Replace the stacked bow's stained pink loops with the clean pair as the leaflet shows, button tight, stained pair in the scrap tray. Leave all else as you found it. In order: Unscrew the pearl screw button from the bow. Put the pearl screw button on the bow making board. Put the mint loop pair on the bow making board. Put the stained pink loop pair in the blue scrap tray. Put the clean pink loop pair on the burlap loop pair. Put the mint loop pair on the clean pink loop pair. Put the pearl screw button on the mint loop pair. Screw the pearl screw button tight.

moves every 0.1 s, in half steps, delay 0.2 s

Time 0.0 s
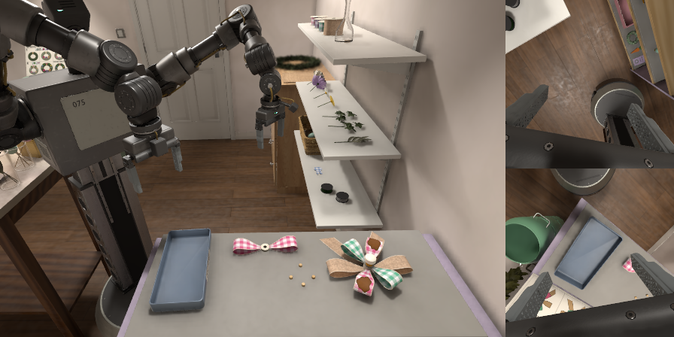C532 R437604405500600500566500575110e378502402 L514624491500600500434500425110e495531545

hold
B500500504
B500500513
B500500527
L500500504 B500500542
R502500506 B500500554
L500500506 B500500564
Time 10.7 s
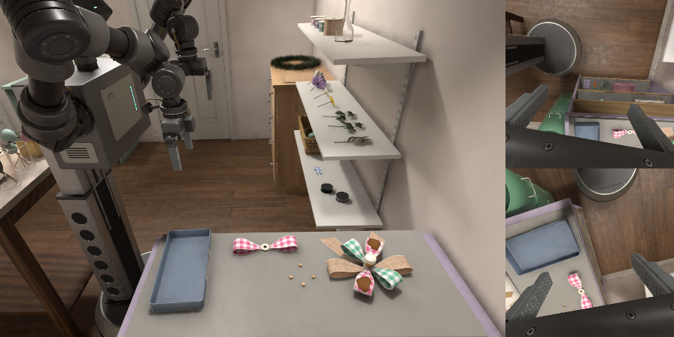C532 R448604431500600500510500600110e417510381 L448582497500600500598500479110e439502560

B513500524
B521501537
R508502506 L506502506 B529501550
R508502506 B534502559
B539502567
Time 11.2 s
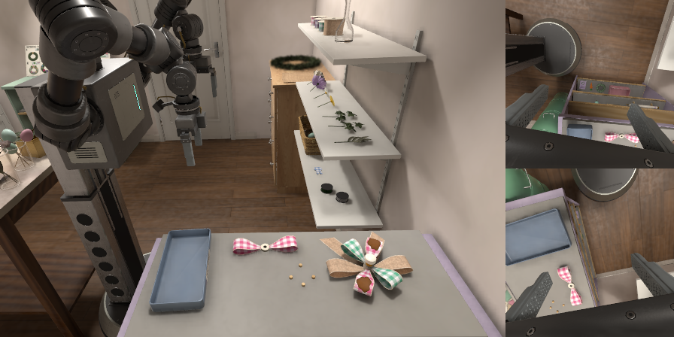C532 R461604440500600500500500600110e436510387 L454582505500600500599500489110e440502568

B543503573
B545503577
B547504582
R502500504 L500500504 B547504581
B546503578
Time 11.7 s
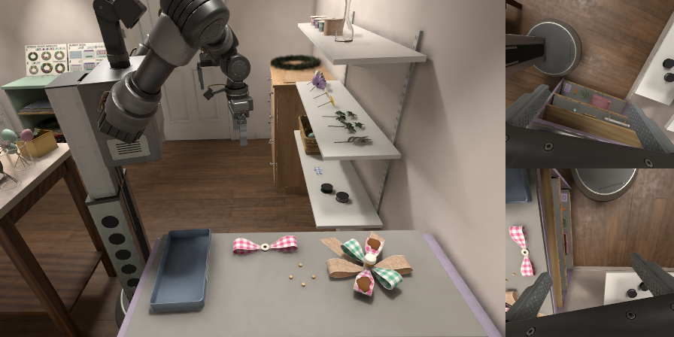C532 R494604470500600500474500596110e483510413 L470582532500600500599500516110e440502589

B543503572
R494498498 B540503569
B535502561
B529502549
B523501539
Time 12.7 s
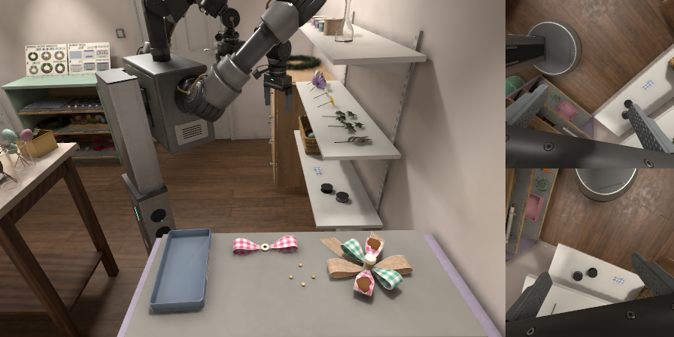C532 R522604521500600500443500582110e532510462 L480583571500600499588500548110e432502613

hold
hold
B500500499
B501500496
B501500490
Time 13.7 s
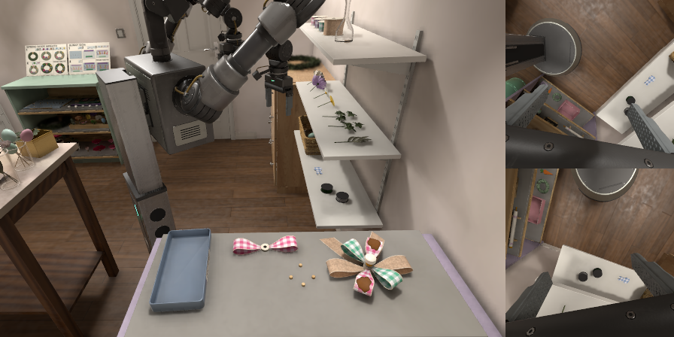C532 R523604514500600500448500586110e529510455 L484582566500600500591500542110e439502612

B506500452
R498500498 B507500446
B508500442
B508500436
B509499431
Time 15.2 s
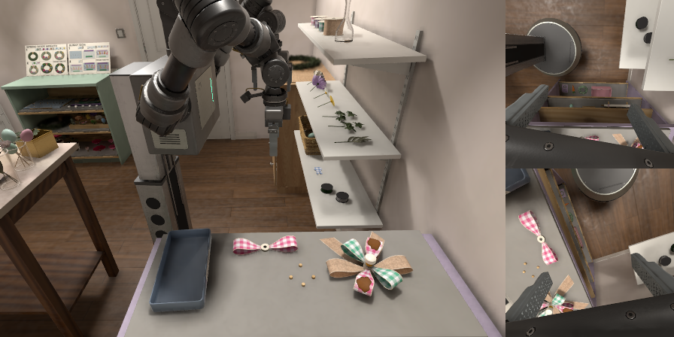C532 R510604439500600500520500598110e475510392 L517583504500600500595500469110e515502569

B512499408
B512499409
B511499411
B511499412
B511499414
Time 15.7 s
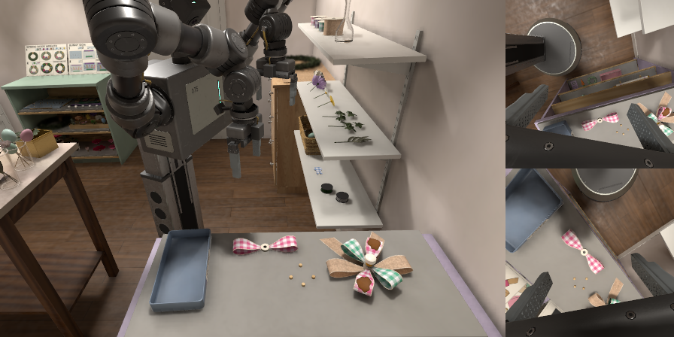C532 R488604414500600500550500587110e440510380 L516582473500600500581500441110e534502535

B511499416
B511499420
L500500502 B511499423
B510499427
B509499432
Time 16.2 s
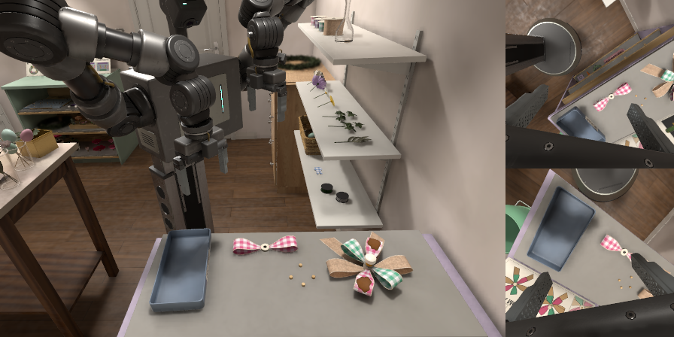C532 R462604398500600500573500568110e406510380 L506582447500600500560500420110e541502500

B508499437
B508499441
B507499447
L502500502 B506499452
B505499458
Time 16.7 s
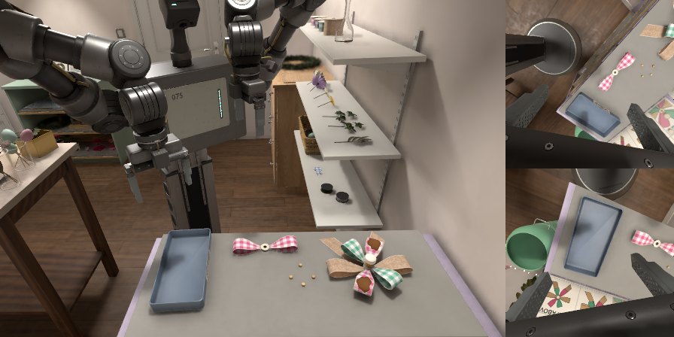C532 R440604391500600500586500550110e381510386 L493582429500600500541500409110e540502474

R502500502 B505499464
B504500470
B503500476
L502500500 B502500483
R502498500 L502500502 B502500489
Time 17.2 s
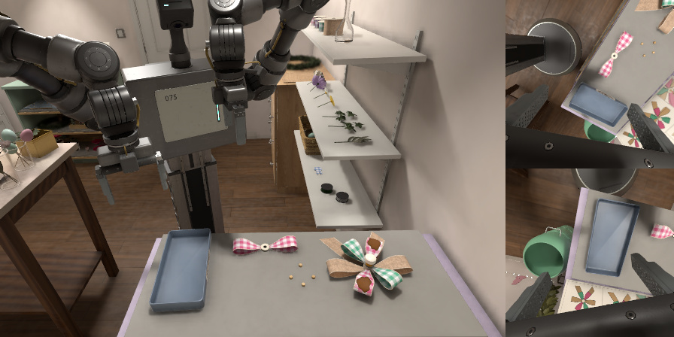C532 R427604390500600500592500539110e368510392 L485582421500600500529500404110e537502459

hold
hold
hold
hold
hold
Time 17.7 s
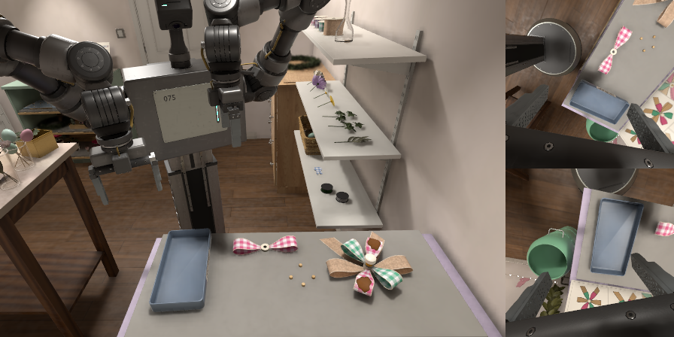C532 R426604389500600500593500538110e367510393 L484583420500600500527500404110e536502457

hold
L510508494
R504500500500502500496 L526520488500502500491
R518506504504506500500 L552538476
R538514506508514500485 L574554466500504500488
R572528512516526500500 L590568458500504500500
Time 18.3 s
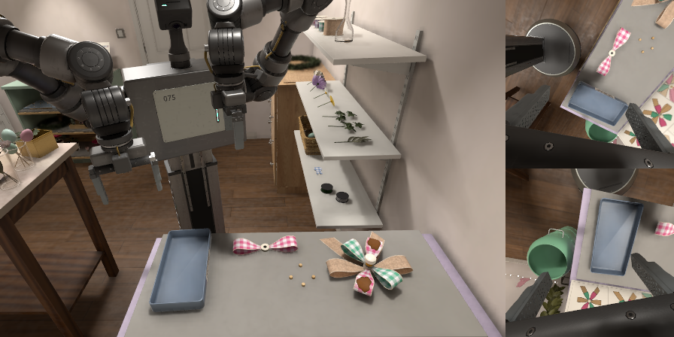C532 R426604390500600501593500536106e368510392 L488586418500600500526500404101e539504456

R604538518522538498488 L598574454500504500492
R626546522526548496500e598548454 L602576452500504500500
R636548524528552494488e596558454 L602576452500504500492
R640548524528552490500e588570454 L600576452498504500500
R640548524526552488488e578580456 L598574454498506500493
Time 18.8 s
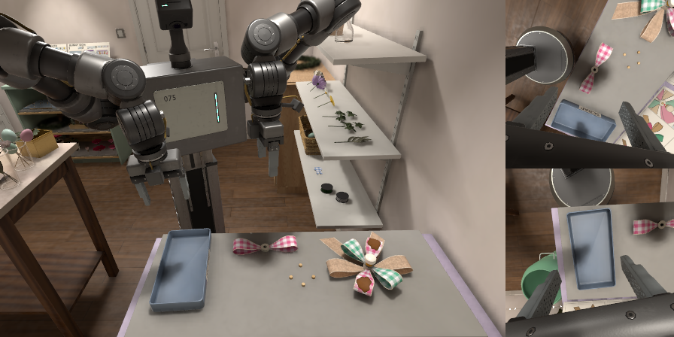C532 R447612393503599515599495509076e383517385 L509601408499600501523501403079e550513452

R642548524526552484500e568584460 L598576452
R644550522524554482488 L600576452500504498492
R646548520524554480500 L600576452498504498500
R646548518522554478488 L600574452498506500492e532568482
R644546518518554476500 L600574452e530572480
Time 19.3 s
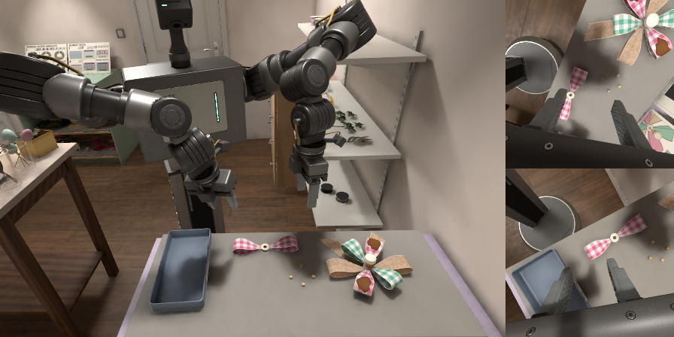C532 R484625399526591531591488461047e406539374 L535622396500600501519501402063e561529447

R646546516516554474488 L600574452498504500493e526582476
R644544514514554472500 L598574452498504498500e516576474
R646546512514554470488 L594572454498504498496
R644544510510554470500 L580560458498504498500
R640544508508552470495 L564548468
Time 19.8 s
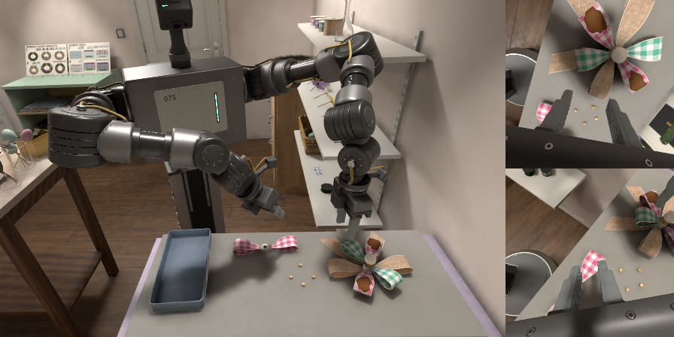C532 R519637403556579526562480424011e422562373 L559640384499600501516501401044e567547442

R624546508504548472500 L544532476498502500500
R606550506502542476500 L528520486498502500500
R584558504500528484500 L512508492
R566562502
R544552502
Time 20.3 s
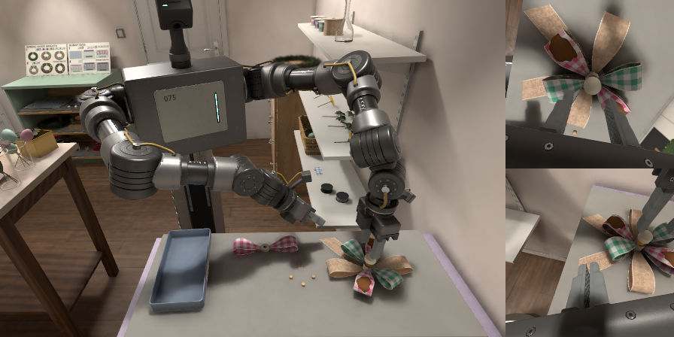C532 R548649405576565506528476407003e438584381 L569648379499600500514500401044e565554438

R526536500
R510516498
hold
hold
hold
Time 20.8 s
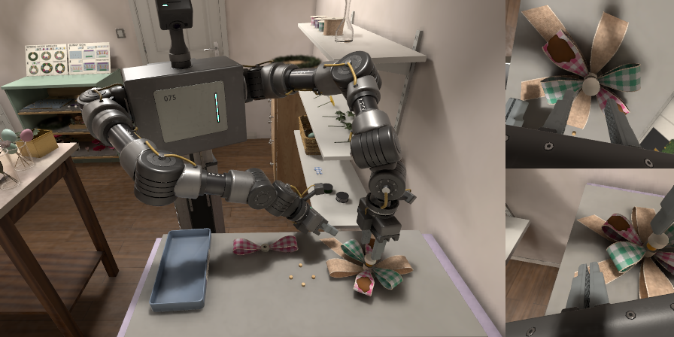C532 R554657405576564504526475407003e444590387 L569648379499600500514500401044e565554438

hold
R502512500 L502506500500502500500
R506524500 L506514500500506500500
R506534502 L508528500502508500500
R508534502 L510536502502508500500
R504530502 L506538500500506500500
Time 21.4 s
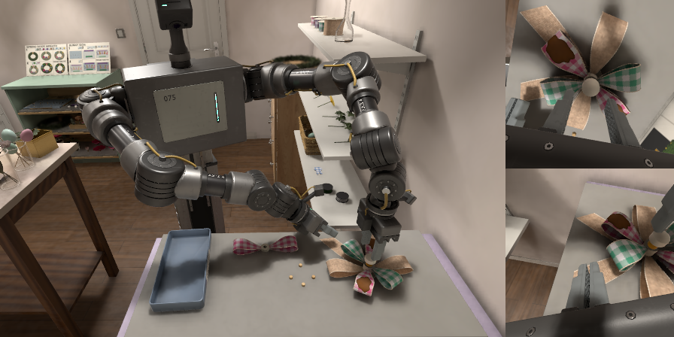C532 R555660405576564504526475407003e445593388 L570649379500600500511500401044e565556437

R502526500 L502532500
R500520500 L500524500
R500516500 L498516500
hold
hold
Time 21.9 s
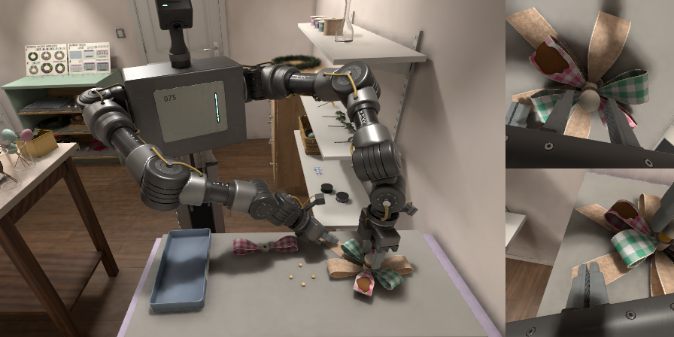C532 R556666405577564504526475407003e446597390 L571657379499600500508500400044e565561436

hold
L502500500500500500477
hold
hold
L500500500
hold
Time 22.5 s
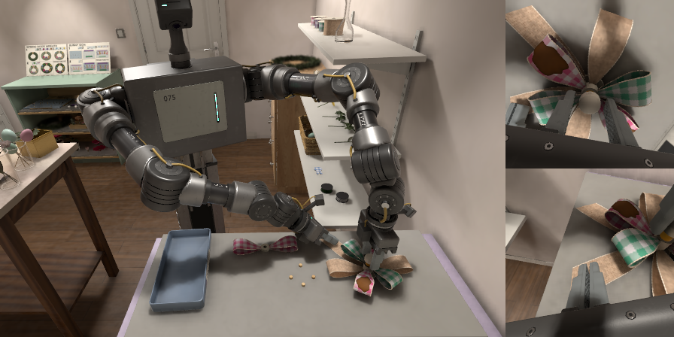C532 R556666405577564504526475407003e445597390 L571658379500600500508500400028e565561436

hold
hold
L500500500500500500491
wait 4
L500500500500450500500e508524502
L500500500500400500500
L500500500500366500500
L500500500500366500500
L500500500502364500500
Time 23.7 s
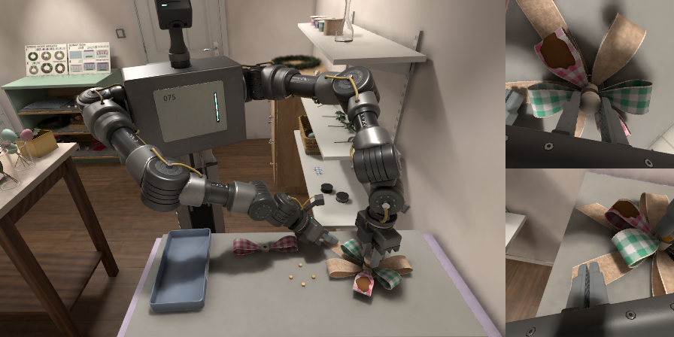C532 R556666405577564504526475407003e445597390 L571658379500600500547500412026e567565437

L500500500502366500500
L500500500502366500500e500512498
L500500500500364500500e500498500
L500500500500366500500e500494500
L500500500500366500500e500494500
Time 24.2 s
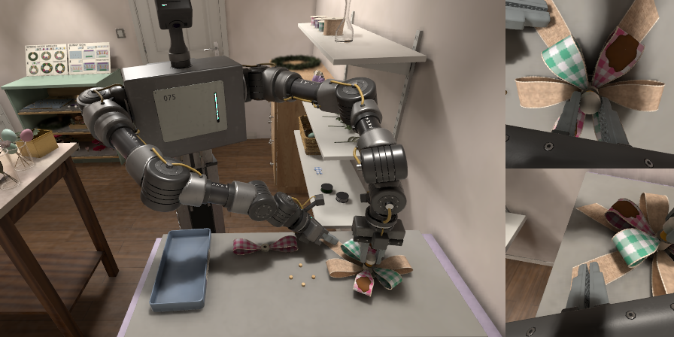C532 R556666405577564504526475407003e445597390 L571658379500600500600500504026e568570437

L500500500500366500500
L500500500502364500500e500502498
L500500500502364500500e500498498
L500500500502366500500e500496498
L500500500502364500500e500500498
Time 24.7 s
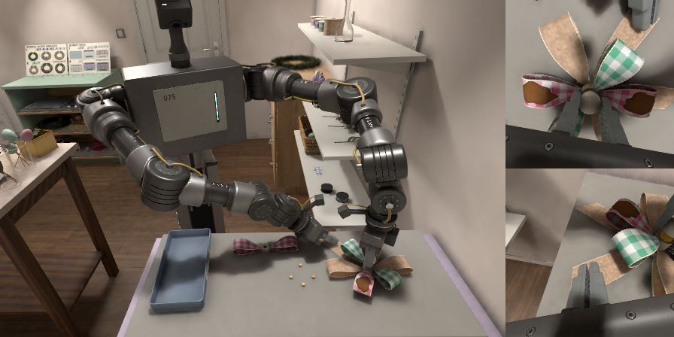C532 R556666405577564504526475407003e445597390 L571658379500600500540500592026e568570438

L500500500502366500500e496500496
L500500500502366502500e498500498
L500500500502364502500e494498496
L500500500502364502500e494502496
L500500500502364502500e494500496
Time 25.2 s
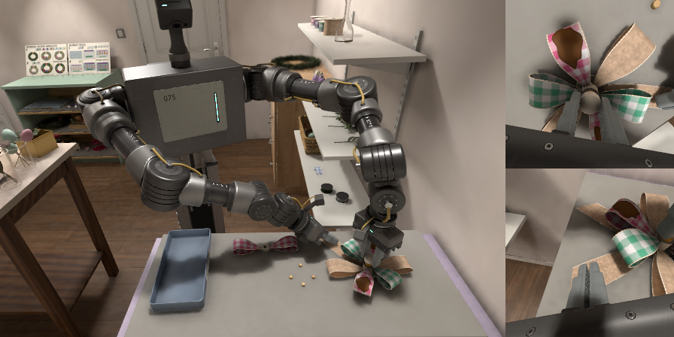C532 R556666405577564504526475407003e445597390 L571658379500600499435501576026e569570438

L500500500502364502500e494502496
L500500500502364502500e494502496
L500500500502364502500e498498498
L500500500500374500510
L500500500500414500509
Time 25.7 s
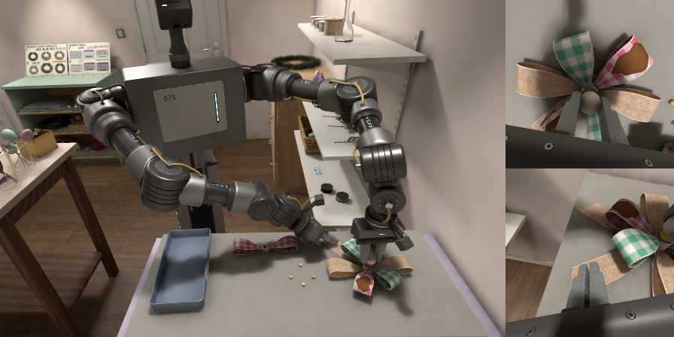C532 R556666405577564504526475407003e445597390 L571658379500600500403500475026e568570437

L500500500500462500500
hold
L500500500500508502500
L500500500500550502500
L502500498500596500500e496476498
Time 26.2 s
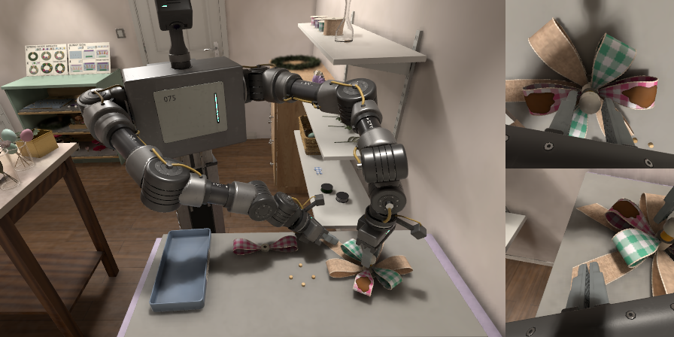C532 R556666405577564504526475407003e445597390 L571657379500600500427500432035e568571438

L500500498500628500500
L500500500500634500500
L500500500500634500500
L502500500500632500500
L500500500500634500500e500494500
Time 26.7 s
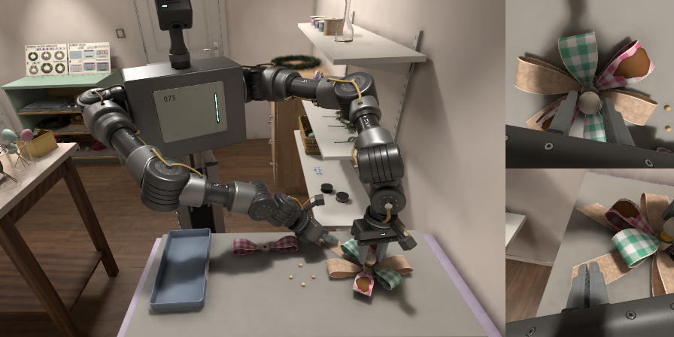C532 R556666405577564504526475407003e445597390 L571657379500600500401500510035e567565437

L500502500500634500500e504506502
L502502500500634500500e504506502
L502502500500636500500
L500500498500634500500e500498500
L498500498500634500500e502500502
